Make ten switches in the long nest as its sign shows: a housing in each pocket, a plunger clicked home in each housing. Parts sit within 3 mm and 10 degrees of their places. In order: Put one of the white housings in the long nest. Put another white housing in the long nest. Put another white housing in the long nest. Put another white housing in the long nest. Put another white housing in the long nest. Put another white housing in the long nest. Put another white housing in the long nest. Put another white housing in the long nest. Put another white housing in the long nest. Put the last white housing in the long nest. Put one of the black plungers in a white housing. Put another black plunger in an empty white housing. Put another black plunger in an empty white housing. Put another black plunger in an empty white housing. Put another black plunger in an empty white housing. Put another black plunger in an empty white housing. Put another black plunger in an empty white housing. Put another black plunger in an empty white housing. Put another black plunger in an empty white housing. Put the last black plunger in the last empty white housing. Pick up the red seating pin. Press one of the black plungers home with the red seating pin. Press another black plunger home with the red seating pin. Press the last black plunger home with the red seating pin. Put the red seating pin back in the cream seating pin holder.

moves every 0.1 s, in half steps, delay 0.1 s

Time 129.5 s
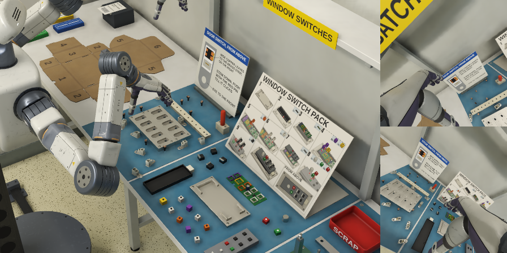C539 R465777621500600500583500555096t515488623i521606624m504606625r487607622l472604602e434786549 L482748717500600500417500445096t515512623i521394624m504394625r487393622l472396602e391739725

hold
R500498500 L500498500
R500490500e500490500 L500490500e500490500
R500480500e500480500 L500480500e500480500
R500470500e500470500 L500468500e500468503
R500462500e500462500 L498460501e500460503
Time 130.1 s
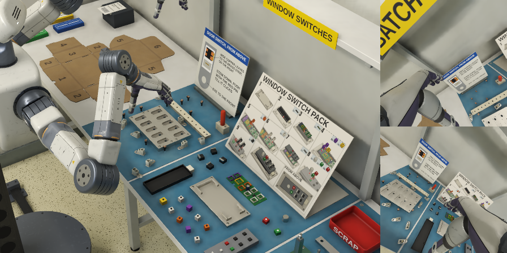C539 R465775621500600500583500555096t515488623i521606624m504606625r487607622l472604602e434784549 L482746717500600500417500445096t515512623i521394624m504394625r487393622l472396602e391737725

R500452500e500452500 L500452500e500454497
R500442500e499442498 L500444500e499450487
R500442500e497440500 L500444500e501452483
R500452500e499450498 L500452500e500454494
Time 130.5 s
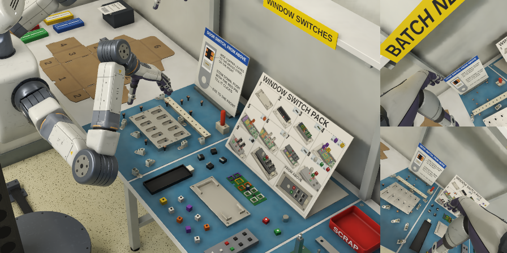C539 R465766621500600500583500555096t515488623i521606624m504606625r487607622l472604602e433774549 L482737717500600500417500445096t515512623i521394624m504394625r487393622l472396602e391728724

R500456500e500458500 L500456500e501456502
R500458500e500458500 L501458502e500456503
R500454500e500454500 L500454500e500456497
R500458500e500456500 L500456497e500456497
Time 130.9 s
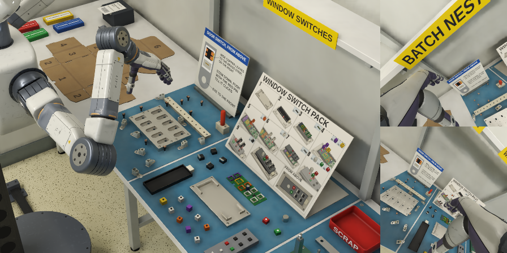C539 R465756621500600500583500555096t515488623i521606624m504606625r487607622l472604602e433765548 L481727717500600500417500445096t515512623i521394624m504394625r487393622l472396602e391719723

R500454500e500454500 L500454497e500454497
R500456500e500456500 L500456500e500454503
R500458500e501460502 L501458502e500456506
R500452500e500454500 L501452502e500454500
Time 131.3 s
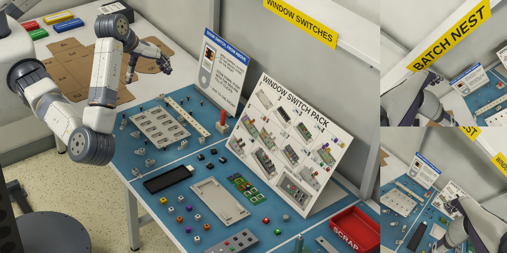C539 R465747621500600500583500555096t515488623i521606624m504606625r487607622l472604602e433756548 L481718716500600500417500445096t515512623i521394624m504394625r487393622l472396602e391710722

R500448500e500448500 L500450500e500452497
R500454500e500454500 L499454498e500454500
R500456500e500456500 L500456500e500454503
R500458500e500456500 L501456502e500454503
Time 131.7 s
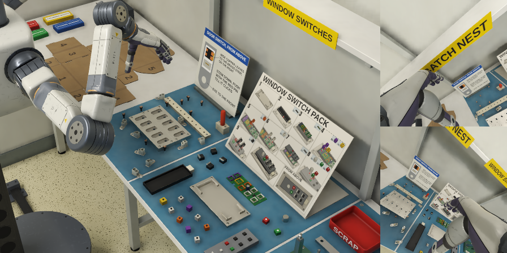C539 R465738621500600500583500555096t515488623i521606624m504606625r487607622l472604602e433746548 L481709716500600500417500445096t515512623i521394624m504394625r487393622l472396602e391701722

R500456500e500456500 L501456502e500454503
R500454500e500456500 L500454500e498454501
R500452500e500454500 L500454500e500454500
R500452500e500452500 L499452498e500454500
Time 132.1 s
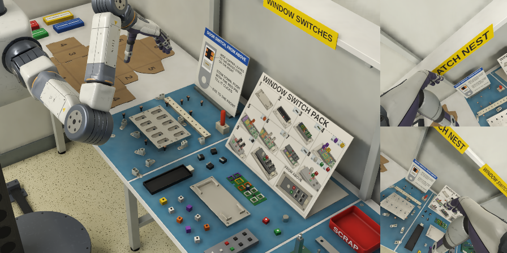C539 R465730621500600500583500555096t515488623i521606624m504606625r487607622l472604602e433737548 L482701717500600500417500445096t515512623i521394624m504394625r487393622l472396602e391692723

R500454500e500452500 L499454498e500454500
R500456500e500456500 L500456500e500456500
R500462500e501462502 L501460502e500456506
R500468500e504470502 L500468500e499458517
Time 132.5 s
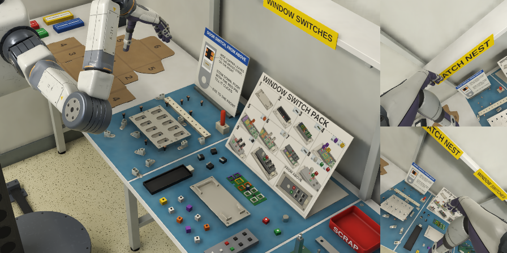C539 R465720621500600500583500555096t515488623i521606624m504606625r487607622l472604602e433728548 L481691717500600500417500445096t515512623i521394624m504394625r487393622l472396602e391682723

R500476500e504480502 L500478500e499468517
L500488500e499484508
R500496500
hold
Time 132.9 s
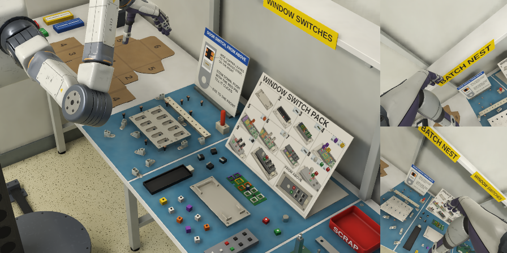C539 R465715621500600500583500555096t515488623i521606624m504606625r487607622l472604602e434724549 L481686717500600500417500445096t515512623i521394624m504394625r487393622l472396602e391676725

hold
hold
hold
hold
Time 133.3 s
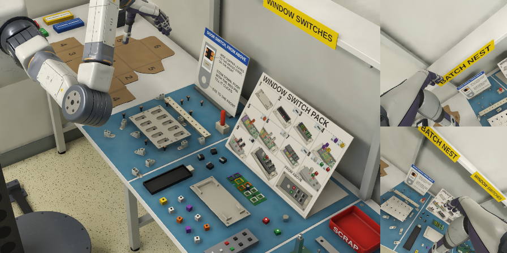C539 R465715621500600500583500555096t515488623i521606624m504606625r487607622l472604602e434724549 L481686716500600500417500445096t515512623i521394624m504394625r487393622l472396602e391676725

B500495496
B500488491
B500479484
B500470477
B501461471
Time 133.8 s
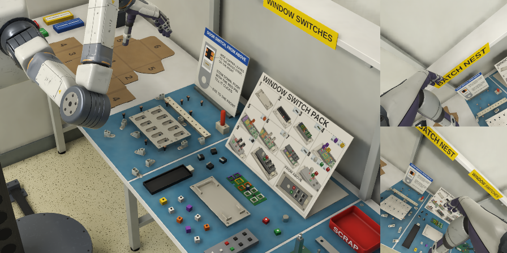C539 R466714616500600500585500553096t515488623i521606624m504606625r487607622l472604602e434723543 L484686711500600499415500447096t515512623i521394624m504394625r487393622l472396602e394676720

B502454466
B503448461
B505443456
B508437453
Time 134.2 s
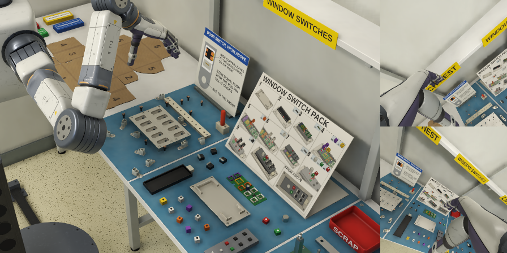C539 R473715588500600500589500545096t515488623i521606624m504606625r487607622l472604602e433724520 L500686681500600500411500455096t515512623i521394624m504394625r487393622l472396602e411676700

B511433450
B513429447
B516428446
B519429446
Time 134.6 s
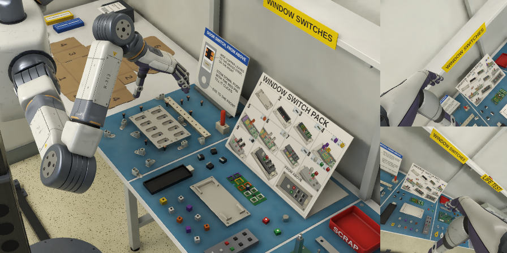C539 R480714548500600500595500532096t515488623i521606624m504606625r487607622l472604602e431724486 L520686636500600500405500468096t515512623i521394624m504394625r487393622l472396602e434676667

B522429445
B524431446
B526435448
B527439451
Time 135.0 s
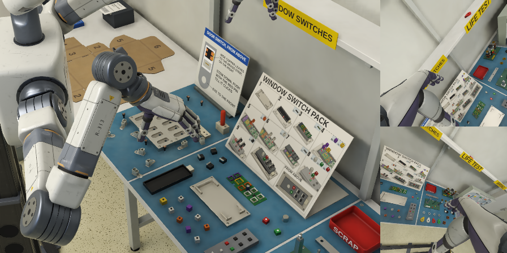C539 R485715505500600500599500517096t515488623i521606624m504606625r487607622l472604602e427724452 L538686586500600500401500483096t515512623i521394624m504394625r487393622l472396602e459676631

B527445455
B526451459
B524458463
B521465469
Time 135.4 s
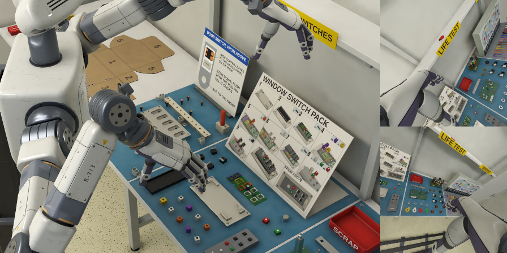C539 R488715470500600500600500503096t515488623i521606624m504606625r487607622l472604602e423724426 L551686543500600500400500496096t515512623i521394624m504394625r487393622l472396602e478676599

B518472474
B514480481
L500498506 B509487488
B504494494
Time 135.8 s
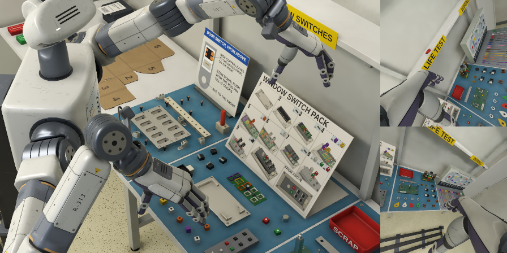C539 R488715451500600500600500496096t515488623i521606624m504606625r487607622l472604602e420724412 L557686519500600500400500504096t515512623i521394624m504394625r487393622l472396602e488676580

hold
hold
hold
hold
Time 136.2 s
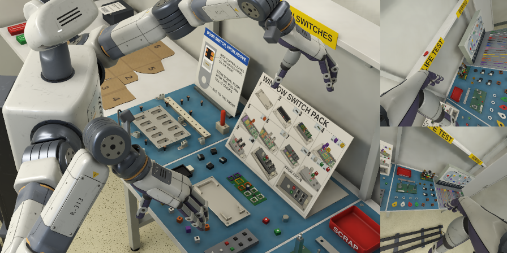C539 R488715449500600500600500495096t515488623i521606624m504606625r487607622l472604602e419724411 L558686517500600500400500505096t515512623i521394624m504394625r487393622l472396602e489676578

hold
hold
hold
hold
